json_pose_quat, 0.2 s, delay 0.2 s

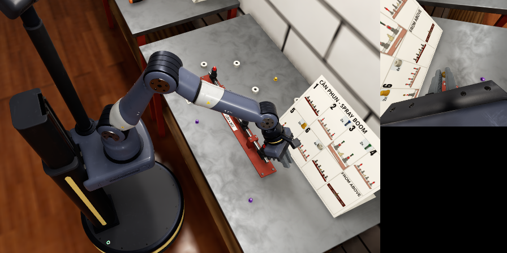R 557 -382 151, 31 -45 -84, -83 -56 0, 11. Base. Camera 57 -695 1130, 22 50 -84, 92 -40 0
{"arm": {"position": [0.557, -0.382, 0.151], "rotation": [0.133, 0.847, -0.449, 0.252], "gripper": 0.011}, "base": [0.000, 0.000, 0.000]}

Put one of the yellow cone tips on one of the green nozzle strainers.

{"arm": {"position": [0.547, -0.281, 0.173], "rotation": [0.119, 0.874, -0.393, 0.259], "gripper": 0.008}}
